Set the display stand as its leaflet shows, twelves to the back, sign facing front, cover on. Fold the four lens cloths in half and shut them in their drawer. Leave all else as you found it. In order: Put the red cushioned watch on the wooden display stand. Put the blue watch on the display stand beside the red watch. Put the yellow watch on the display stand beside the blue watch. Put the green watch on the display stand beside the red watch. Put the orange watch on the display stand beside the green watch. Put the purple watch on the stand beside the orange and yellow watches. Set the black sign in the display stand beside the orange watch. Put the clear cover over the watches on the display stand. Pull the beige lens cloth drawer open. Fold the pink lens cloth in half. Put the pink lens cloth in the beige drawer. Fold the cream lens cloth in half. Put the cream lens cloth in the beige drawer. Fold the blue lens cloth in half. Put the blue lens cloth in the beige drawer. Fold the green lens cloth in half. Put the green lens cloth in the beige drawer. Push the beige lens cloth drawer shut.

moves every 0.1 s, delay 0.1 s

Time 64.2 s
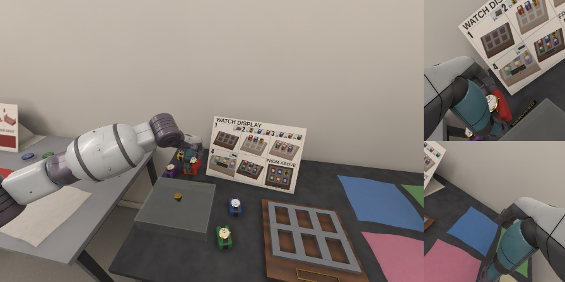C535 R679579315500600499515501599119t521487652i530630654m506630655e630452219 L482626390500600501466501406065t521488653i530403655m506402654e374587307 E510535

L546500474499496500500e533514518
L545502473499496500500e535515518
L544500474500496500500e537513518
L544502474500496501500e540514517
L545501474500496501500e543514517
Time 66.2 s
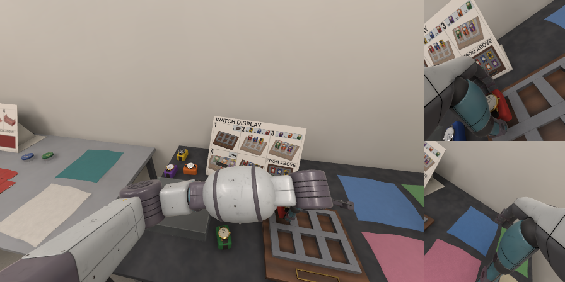C535 R678580315500600499515501599119t521487652i530630654m506630655e629451219 L570640350499600500486500401065t521488653i530403655m506402654e453611327 E510535

hold
hold
hold
hold
L500501500
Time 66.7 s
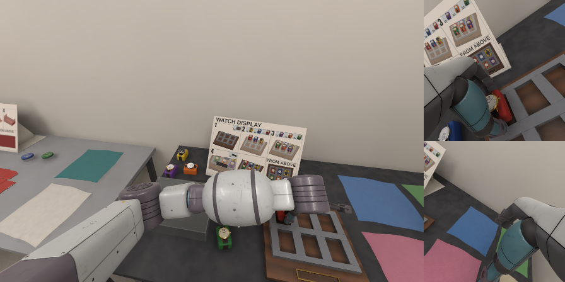C535 R678579315500600499515501599119t521487652i530630654m506630655e629451219 L570643350500600500486500401065t521488653i530403655m506402654e453612326 E510535

L499502501
L499505501
L499507501
L499509501
L499510501
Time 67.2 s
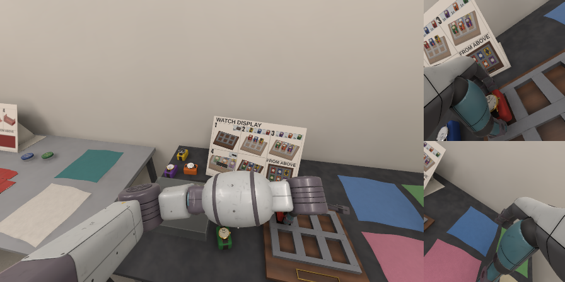C535 R678579315500600499515501599119t521487652i530630654m506630655e629451219 L569645350500600500486500401065t521488653i530403655m506402654e452612326 E510535

L500510500
L500509499
L501506499
L500504500
hold
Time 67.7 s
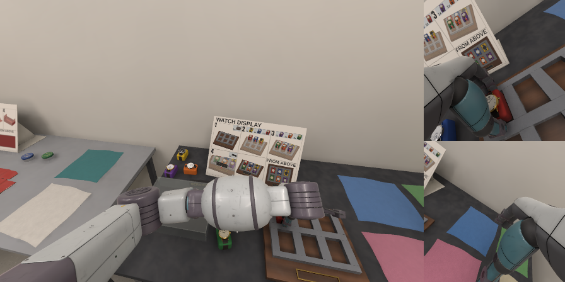C535 R678579315500600499515501599119t521487652i530630654m506630655e629451219 L569649350500600500486500401065t521488653i530403655m506402654e452614324 E510535

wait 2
Lt500493500i500504500m500502500
L500502500t500499500i500499500m500500501
Lt500501500m500499500
Li500499500m500499500
Lt500501500i500499500m500498500
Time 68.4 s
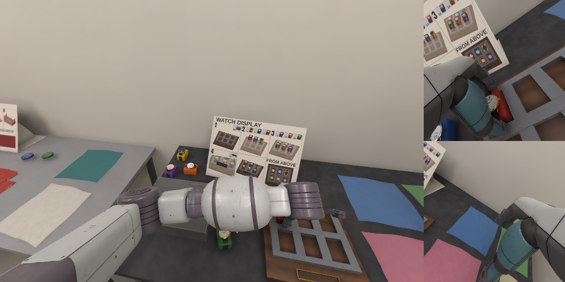C535 R678579315500600499515501599119t521487652i530630654m506630655e630451219 L569649350500600501486501401068t521490653i530402655m506402654e452615324 E510535

Li500498500m500498500
Lt500504500i500494500m500493500
Lt500506500i500487500m500488500
Li500487500m500488500
Lt500502500i500490499m500491500
